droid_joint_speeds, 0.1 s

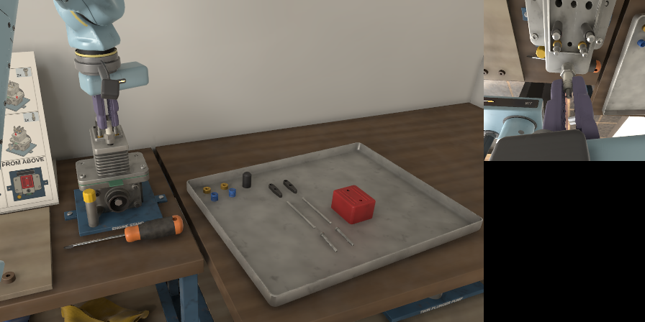R joints 28 25 8 95 -24 71 -55, 526 -188 200, 0 0 -100, 29 -96 0, 9. Torso joints 477. Base. Camera -201 -146 507, 81 -33 -48, -36 -93 3

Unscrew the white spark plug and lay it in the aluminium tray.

[0.30, 0.01, 0.41, 0.06, -0.21, -0.05, -1.83, 1.00, 0.000, 0.000, 0.000, 0.00]
